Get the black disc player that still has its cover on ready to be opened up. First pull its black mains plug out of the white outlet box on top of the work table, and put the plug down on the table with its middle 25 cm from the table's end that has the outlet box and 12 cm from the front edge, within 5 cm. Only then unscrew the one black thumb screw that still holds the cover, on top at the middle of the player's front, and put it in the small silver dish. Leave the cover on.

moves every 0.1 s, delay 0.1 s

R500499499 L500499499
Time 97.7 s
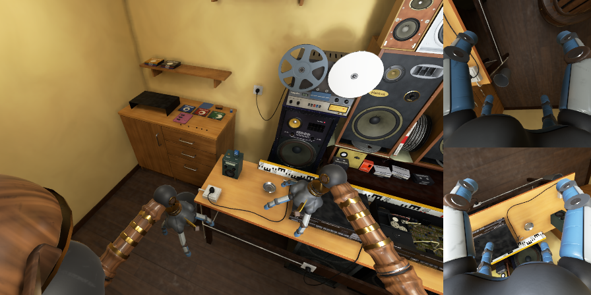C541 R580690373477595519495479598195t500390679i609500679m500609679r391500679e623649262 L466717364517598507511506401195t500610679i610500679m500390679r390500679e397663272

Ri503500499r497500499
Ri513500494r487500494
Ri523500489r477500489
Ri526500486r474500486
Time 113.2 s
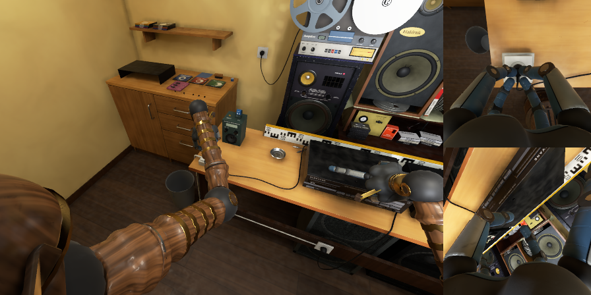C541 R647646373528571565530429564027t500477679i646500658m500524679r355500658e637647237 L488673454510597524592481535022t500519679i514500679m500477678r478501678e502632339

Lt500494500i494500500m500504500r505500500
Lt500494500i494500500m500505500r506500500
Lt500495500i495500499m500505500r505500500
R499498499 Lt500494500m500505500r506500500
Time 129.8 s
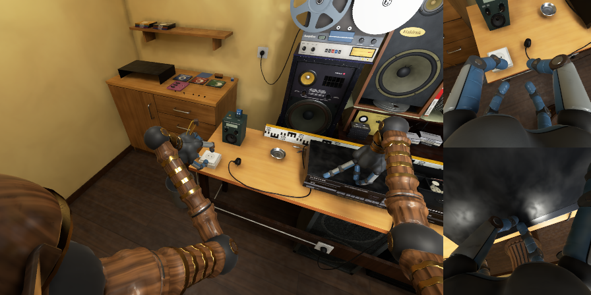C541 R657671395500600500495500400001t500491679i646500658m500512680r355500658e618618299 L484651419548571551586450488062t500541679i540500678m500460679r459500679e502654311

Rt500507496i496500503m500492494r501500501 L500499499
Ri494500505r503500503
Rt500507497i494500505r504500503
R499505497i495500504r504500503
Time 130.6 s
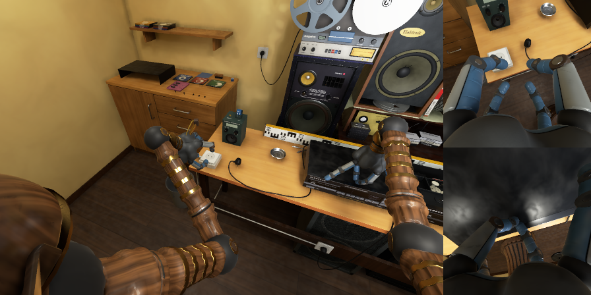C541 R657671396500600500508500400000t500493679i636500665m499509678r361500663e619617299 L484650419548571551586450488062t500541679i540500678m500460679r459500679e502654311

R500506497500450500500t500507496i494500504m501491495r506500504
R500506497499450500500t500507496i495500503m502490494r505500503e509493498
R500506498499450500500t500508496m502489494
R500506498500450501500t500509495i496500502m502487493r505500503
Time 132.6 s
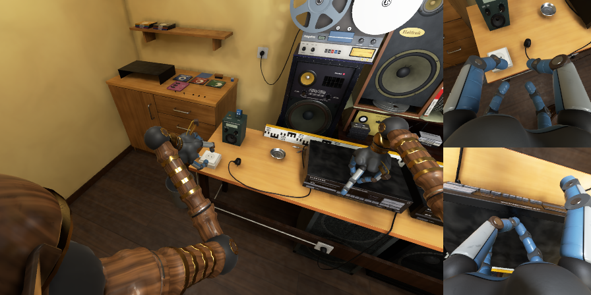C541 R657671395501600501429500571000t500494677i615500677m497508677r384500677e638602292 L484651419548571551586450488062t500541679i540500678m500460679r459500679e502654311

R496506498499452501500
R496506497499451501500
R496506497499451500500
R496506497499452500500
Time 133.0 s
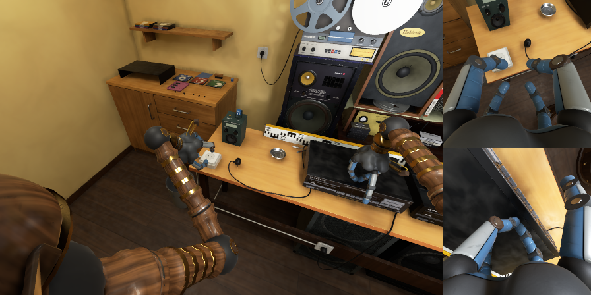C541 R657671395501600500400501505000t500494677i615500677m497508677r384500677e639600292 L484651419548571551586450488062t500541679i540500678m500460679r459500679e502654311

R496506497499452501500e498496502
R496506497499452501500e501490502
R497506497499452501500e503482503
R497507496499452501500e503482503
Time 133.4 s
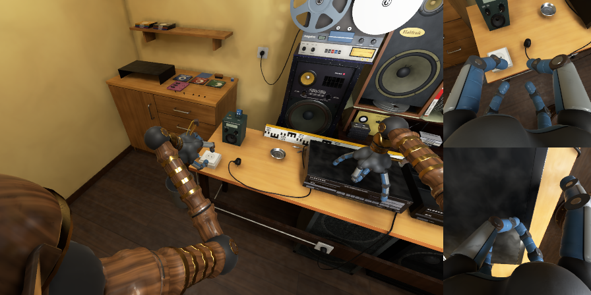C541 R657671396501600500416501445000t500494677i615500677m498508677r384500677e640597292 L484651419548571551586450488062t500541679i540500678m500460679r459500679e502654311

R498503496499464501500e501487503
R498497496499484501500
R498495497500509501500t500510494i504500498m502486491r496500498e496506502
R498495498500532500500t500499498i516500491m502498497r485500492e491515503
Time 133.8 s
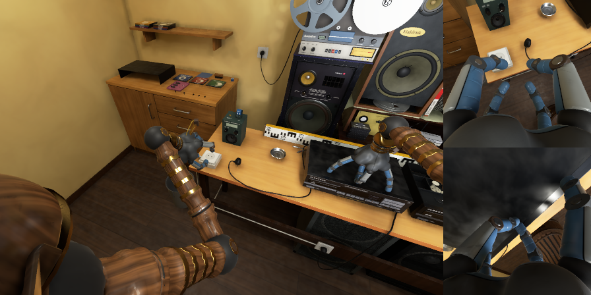C541 R657670395500600500453500412000t500494677i615500677m498508677r384500677e643590291 L484651419548571551586450488062t500541679i540500678m500460679r459500679e502654311

R498497498500544500500t500488501i525500485m502510501r474500485e491512505
R498498499500547500500t500485501i521500486m501514502r479500487
R499499499500548500500i516500489m501513503r484500488
R499499499500548500500i509500492r494500495
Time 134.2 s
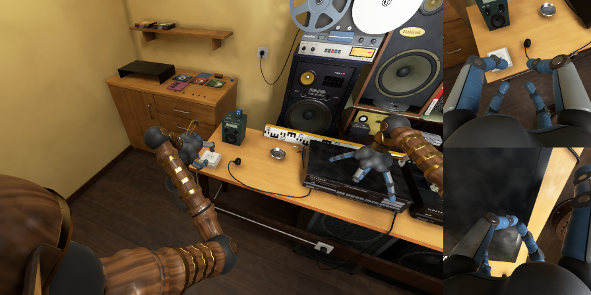C541 R656669395500600500408500461015t500482678i638500664m500517678r361500664e641596291 L484650419548571551586450488062t500541679i540500678m500460679r459500679e502654311

R499498499500547500500i506500495r495500496e494501506
R498498499500547500500r495500496
R498498499500548500500r496500496
R499499499500548500500
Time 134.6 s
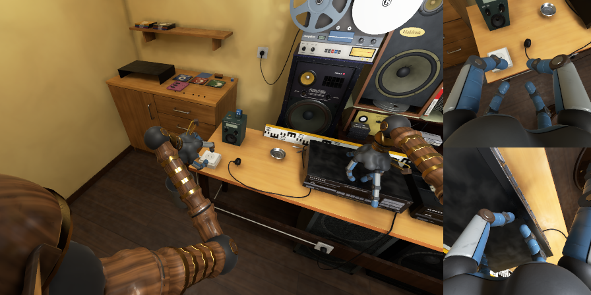C541 R656669395500600500403500524024t500478678i645500658m500522679r357500660e640597291 L484651419548571551586450488062t500541679i540500678m500460679r459500679e502654311

R499499499500547500500r497500497
R499499498500547500500r495500496e495502506
R499498499500547500500
R500497499500546500500r497500497
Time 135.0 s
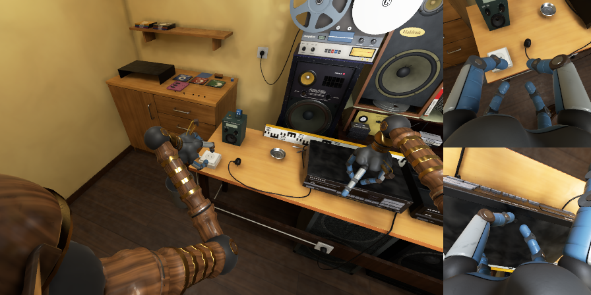C541 R656669395500600500451500587024t500478678i646500657m500522679r355500659e639600291 L484651419548571551586450488062t500541679i540500678m500460679r459500679e502654311

R498499499500531500500
hold
R498499499500501500500
R499499499500500500500
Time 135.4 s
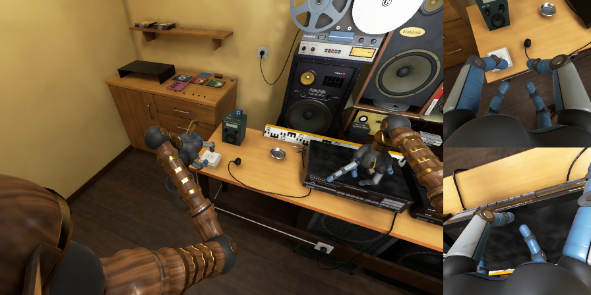C541 R656669395500600500487500599024t500478678i646500657m500522679r354500657e638602291 L484651419548571551586450488062t500541679i540500678m500460679r459500679e502654311

hold
hold
R499500499500521500500t500501500m500498500
R500501500500542500500t500504500m500495500
R500502500500548500500
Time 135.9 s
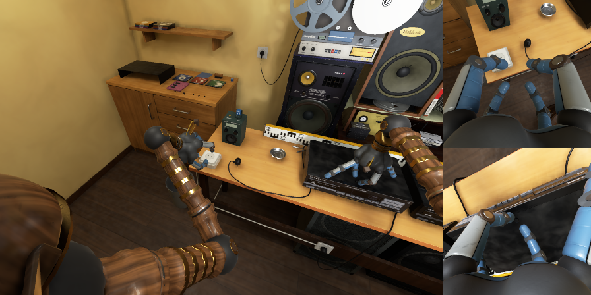C541 R656669395500600500518500598021t500480679i646500657m500520679r354500657e637603292 L484651419548571551586450488062t500541679i540500678m500460679r459500679e502654311

R500500499500547500500t500504501m500494500
R499499498500548500500t500504500m500494499
R498499498500548499500t500505500m500494500
R498499499500549499500t500506500m500494500e493501506
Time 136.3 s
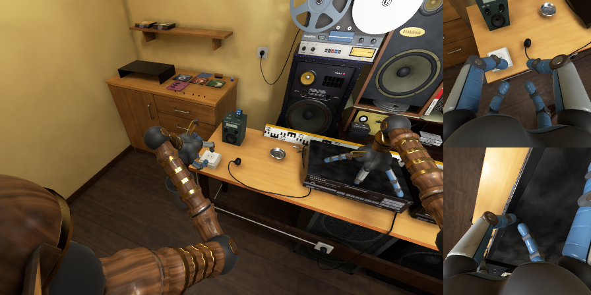C541 R657669395500600500579500561009t500485679i646500657m500514679r354500657e634606293 L484651419548571551586450488062t500541679i540500678m500460679r459500679e502654311

R499498499500549500500t500505500m500495500
R500499499500549500500t500505500m500494500
R499500499500549500500t500505500
R498499499500549500500t500502499i499500501m500496498r501500501e493502505
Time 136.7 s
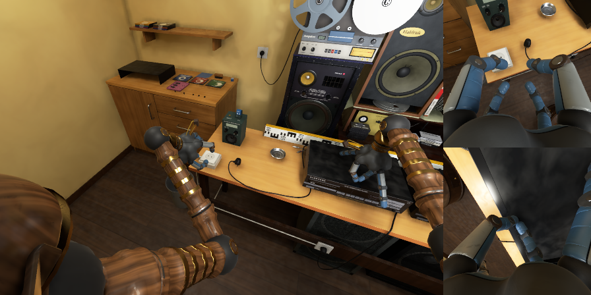C541 R657670395500600500600500499000t500490679i646500657m500509680r354500657e632608293 L484651419548571551586450488062t500541679i540500678m500460679r459500679e502654311

R499498499500549499500t500506496i495500504m500490494r505500504
R499498498500549499500t500507496i492500506m500489494r507500506
R499499499501549500500t500505498i492500506m500494497r508500506
R499500499501549500500i493500505r508500506
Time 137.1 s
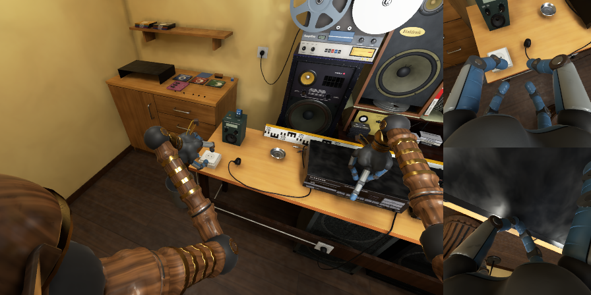C541 R657669395500600500572500431000t500492679i640500662m500507679r359500661e630610294 L484650419548571551586450488062t500541679i540500678m500460679r459500679e502654311

R499499499500549499500t500503498r508500506
R498499499499549499500i496500503
R498501499500541500500i497500503m500495497r504500503
R499504499500522500500
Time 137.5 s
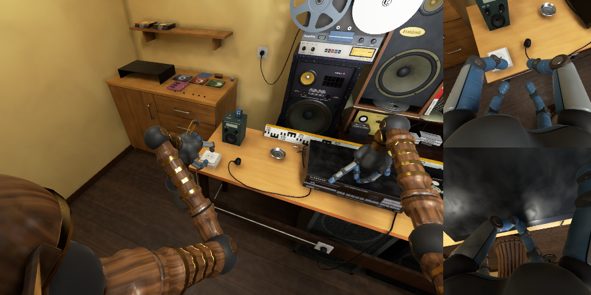C541 R656669395500600500506500400000t500491679i635500666m500507679r367500668e626613296 L484650419548571551586450488062t500541679i540500678m500460679r459500679e502654311

R499505498500498499500i497500502
R499504499500472499500t500504498m500494497
R499503499500456500500t500508496i497500502m500490494r502500501e508490500
R499503499500450500500t500509495i493500504m500488493r506500504
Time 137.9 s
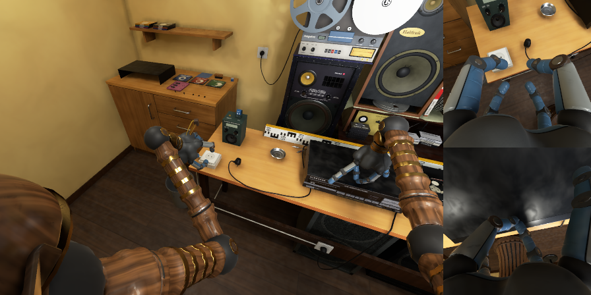C541 R657670395500600500530500405000t500492679i631500668m500507679r369500669e627613296 L484651419548571551586450488062t500541679i540500678m500460679r459500679e502654311

R500504499500449500500t500509495i492500505m500487493r508500505e508490499
R499503500500449501500t500509495i492500505r508500505e506490501
R499503500500449501500i492500504r507500504e506490501
R498504500500449501500i492500504r506500503e509487499
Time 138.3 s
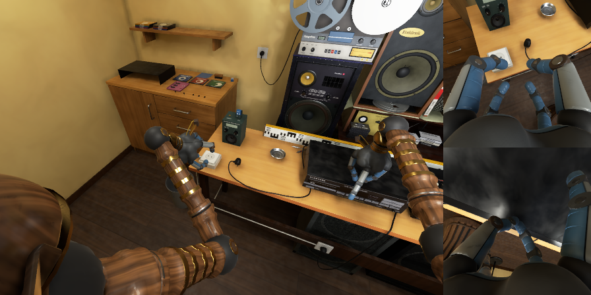C541 R657670395501600500583500444000t500492679i624500673m499507679r376500673e630610295 L484651419548571551586450488062t500541679i540500678m500460679r459500679e502654311

R498504499500449500500e509487500
R498504499500449501500i496500502r504500501
R498504499500450501500r504500501
R498504499500451501500r503500501
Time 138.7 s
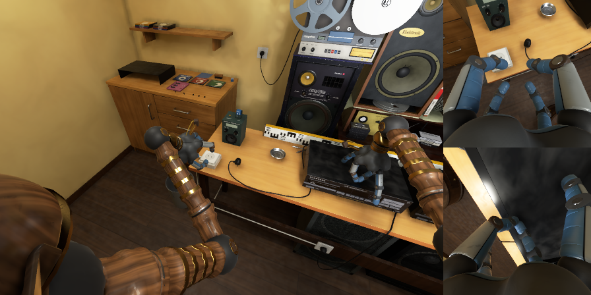C541 R657670395501600500597499525000t500492679i617500677m499506679r383500676e635606293 L484651419548571551586450488062t500541679i540500678m500460679r459500679e502654311

R497504499500452501500
R497504499500452501500e502492503
R497504499499451500500
R497504498499451500500
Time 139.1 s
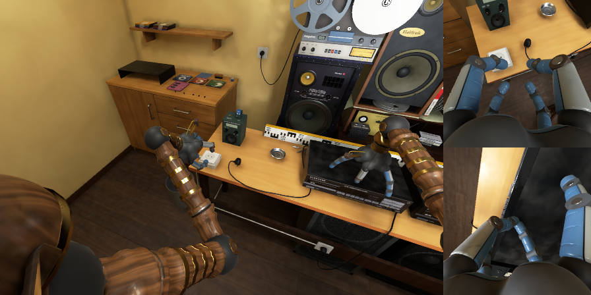C541 R657670396501600500564499577000t500492679i616500677m499506679r384500677e636604293 L484651419548571551586450488062t500541679i540500678m500460679r459500679e502654311

R497504498500451501500
R498504498500451501500
R498504498499451500500e500492504
R498504498499452500500
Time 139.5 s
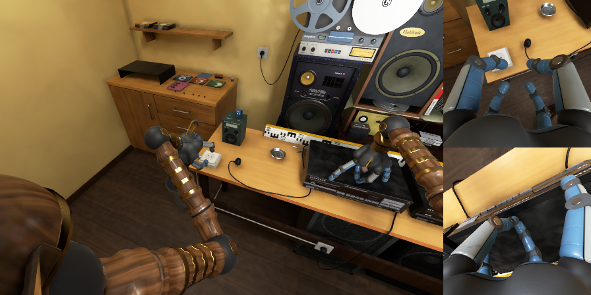C541 R657670396501600501496499600000t500492679i616500677m499506679r384500677e638602292 L484651419548571551586450488062t500541679i540500678m500460679r459500679e502654311

R498504498499452501500
R498504498499451501500
R498504498500451500500
R498504497500452500500e500495503
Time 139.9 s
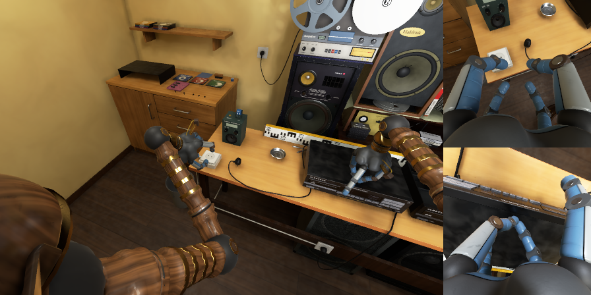C541 R657670396500600500430500572000t500492679i616500677m499506679r384500677e639599292 L484650419548571551586450488062t500541679i540500678m500460679r459500679e502654311

R499504498499452500500e498492503
R499504498499451500500e497494505
R499504498500451500500e499496503
R499504498500451500500
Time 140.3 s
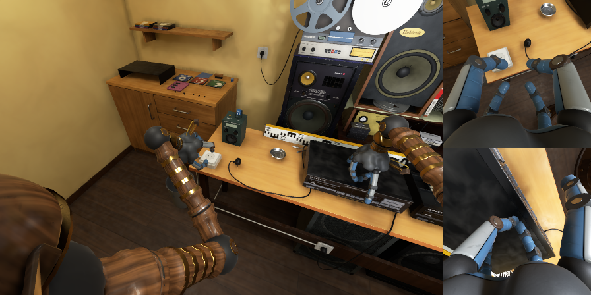C541 R657670396500600500400500507000t500492679i616500677m499506678r384500677e640597292 L484651419548571551586450488062t500541679i540500678m500460679r459500679e502654311

R499503498500452500500
R500504498500452500500
R500504498500451500500e499494504
R500504498500451500500e501486506
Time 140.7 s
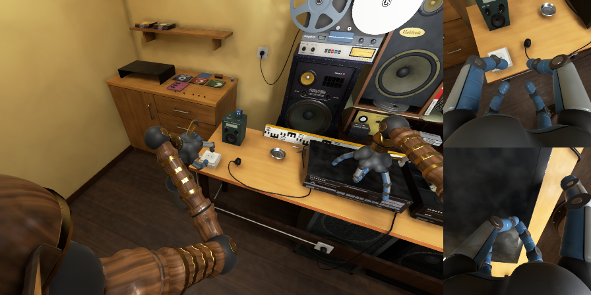C541 R657670396500600500420500439000t500492679i616500677m500506679r384500677e641595292 L484651419548571551586450488062t500541679i540500678m500460679r459500679e502654311

R500502499500462500500e500486506
R500498499500482500500
R500497499500495500500
R499497498
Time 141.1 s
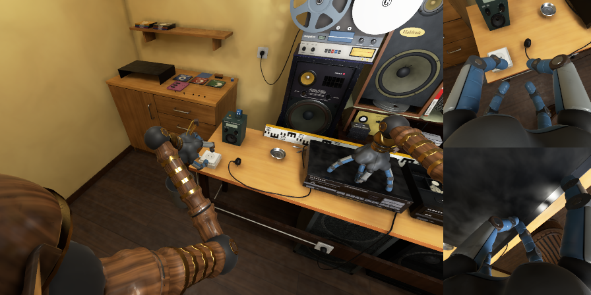C541 R657670395500600500453500412000t500492679i616500677m500506679r384500677e642590292 L484651419548571551586450488062t500541679i540500678m500460679r459500679e502654311

Ri499500500
R499498498
hold
R499499499500511500500
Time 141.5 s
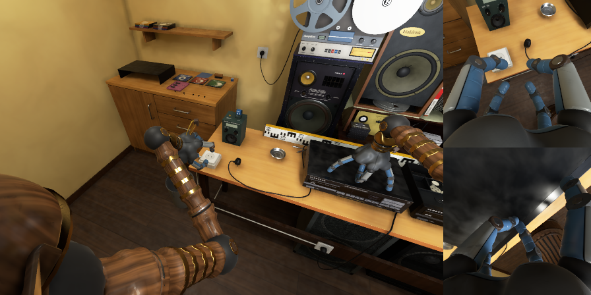C541 R657669395500600500454500411000t500492679i615500677m500506679r384500677e643590291 L484650419548571551586450488062t500541679i540500678m500460679r459500679e502654311

R499499499500530500500
R499499499500543500500i499500501m500488493r502500501
R499499499500547500500t500503498i501500500m500496497r500500501
R498499499500548500500i507500497r493500497
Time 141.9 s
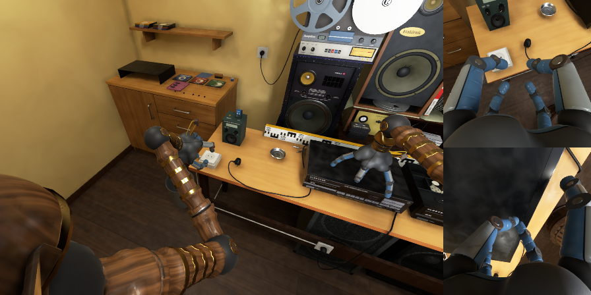C541 R657669395500600500418500443000t500492679i615500677m500506679r385500677e642591291 L484651419548571551586450488062t500541679i540500678m500460679r459500679e502654311

R498499499500548500500i511500495r489500495
R499499499500547499500t500503498i512500494r489500494e494502505
R499499499500547499500i509500495r491500495
R499499499500547500500i506500496m500496497r494500496
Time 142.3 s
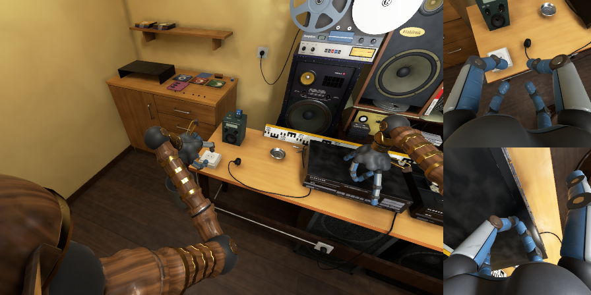C541 R657669395500600500401500512000t500491679i626500672m500507679r374500672e641594291 L484651419548571551586450488062t500541679i540500678m500460679r459500679e502654311

R498500498500547500500t500502498e494503505
R499500499500547500500m500496498r498500498
R500498499500547500500
R499498499500547500500i501500499r499500499
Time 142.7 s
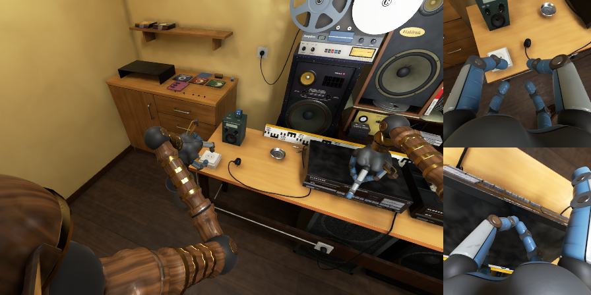C541 R657669395500600500441500581000t500491678i630500669m500507678r370500669e640596291 L484651419548571551586450488062t500541679i540500678m500460679r459500679e502654311

R498499499500547500500e494502504
R498499499500547500500
R499499499500548500500
R499499498500548500500
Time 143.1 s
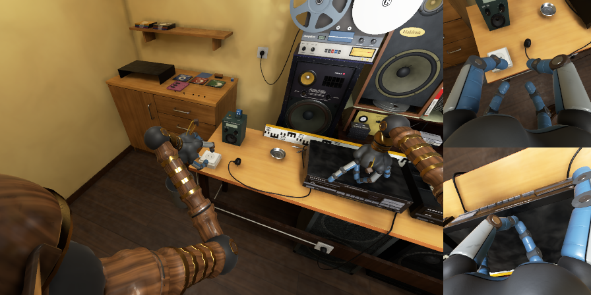C541 R657669395500600500501500600000t500491678i631500668m500507678r369500669e640597292 L484651419548571551586450488062t500541679i540500678m500460679r459500679e502654311

R499499498500547500500m500497498e495502504
R499499499500547499500
R499499499500547499500
R498499499501547500500
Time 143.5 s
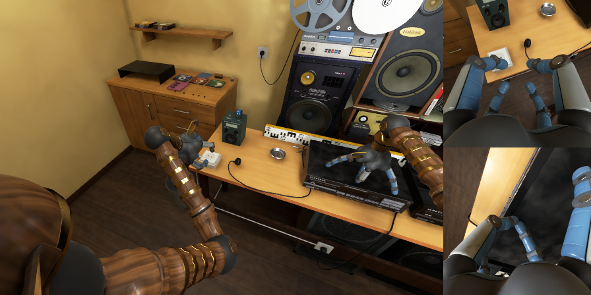C541 R657669395500600500574500568000t500491678i631500668m500507678r369500668e638600292 L484651419548571551586450488062t500541679i540500678m500460679r459500679e502654311

R498499499501547500500e495503504
R499499499500547500500
R499499499500547500500
R499499498500547500500
